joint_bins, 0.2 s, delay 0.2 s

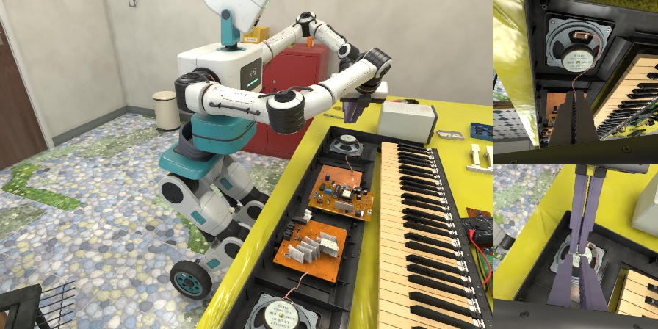R joints 91 18 -74 75 -68 82 -47, 489 54 144, -15 55 -82, 97 26 0, 11. L joints -50 133 49 109 139 -40 138, 479 93 125, 17 -62 -76, 97 26 1, 3. Torso joints 192. Base. Camera 506 -974 516, -32 81 -50, 93 36 0

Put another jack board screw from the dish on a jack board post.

126 126 127 128 126 126 129 22 128 128 128 128 128 128 128 12 128 128 128 128
